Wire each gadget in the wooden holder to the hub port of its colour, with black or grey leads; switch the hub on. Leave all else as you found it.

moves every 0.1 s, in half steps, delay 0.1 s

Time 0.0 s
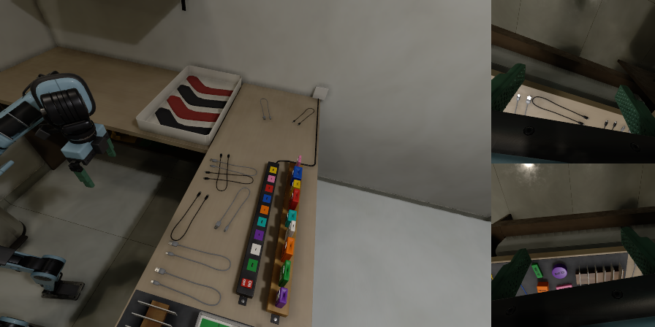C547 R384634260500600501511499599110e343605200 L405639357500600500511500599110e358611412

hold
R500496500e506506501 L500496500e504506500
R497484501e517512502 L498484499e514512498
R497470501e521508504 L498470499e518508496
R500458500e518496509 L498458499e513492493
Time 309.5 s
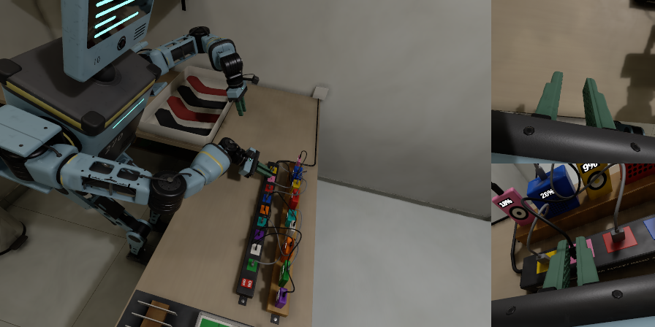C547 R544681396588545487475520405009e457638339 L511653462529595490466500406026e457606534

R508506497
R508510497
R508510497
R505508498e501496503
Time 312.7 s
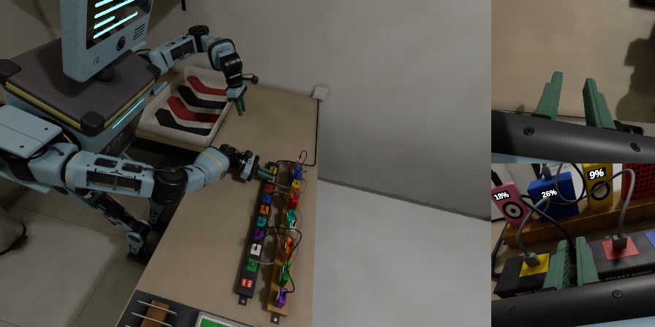C547 R546684396593528476475500403018e456642348 L510653462529595490466500406026e457605534

R500502496499502502500
R497498492
R493496496
R480492504e503488490
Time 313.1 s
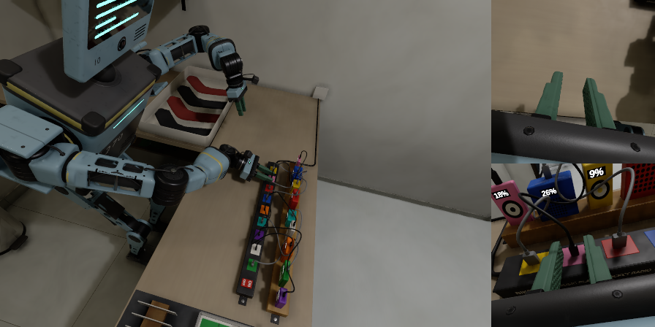C547 R545684395593528476475500403026e456641348 L511653461529595490466500406026e457605534

R467486508e503486486
R454476511e503484481
R447464512500500500474
R447456503501500503500 L500500496
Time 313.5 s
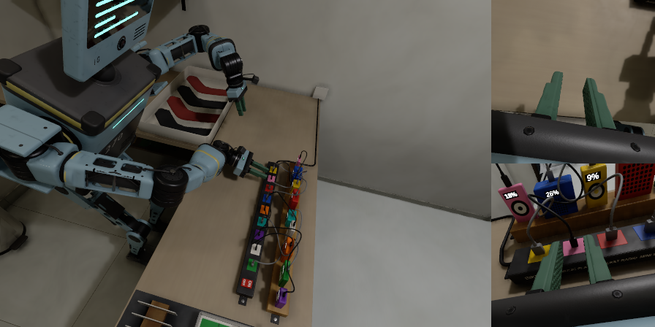C547 R536678398593528476475500403018e457638344 L511653462529595489466500406026e457605534

R451454486502500505500 L498500490
R462462456502500510500 L494500477
R470476427504500515500 L491502464
R477486408504502518500 L490502457
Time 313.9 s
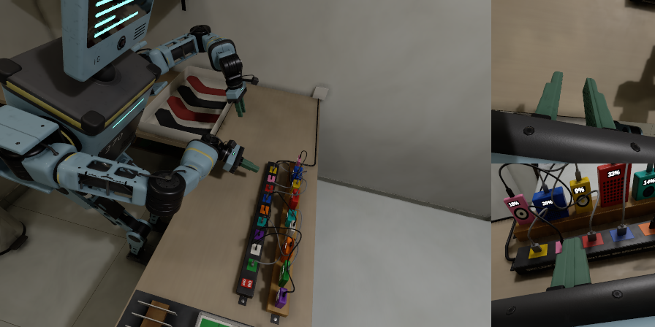C547 R527670389591535477475500403000e457632330 L509653457529595490466500406026e460604532

R478492402506502519500e476472401 L489500454
R479492400506500519500 L488500453
R479494400505500521500 L488500453
R479494400505500521500 L489500454
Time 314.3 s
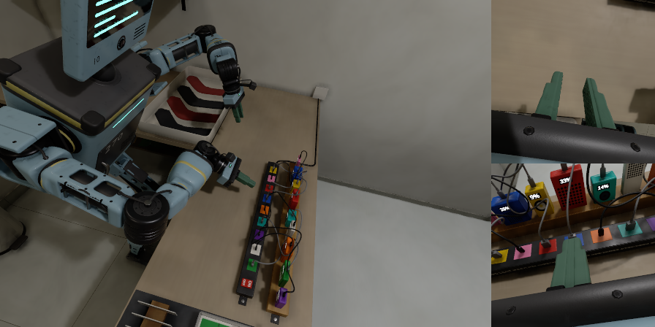C547 R522668367584549478475500403000e450626308 L507653447529595490466500406026e466601525

R479494400504500520500 L490500457
R480498402504500520500 L491500464
R481502401505500521500 L493500474
R481506399505500521500 L496500487
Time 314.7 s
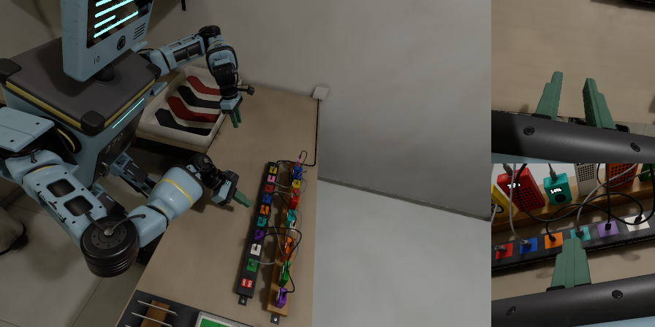C547 R518668345576562481475500403000e438622290 L505653439529595490466500406026e471600519

R483510400506500519500e438480440 L498500495
R485514401506500519500e441478448
R485514401504500520500
R483514400504500520500
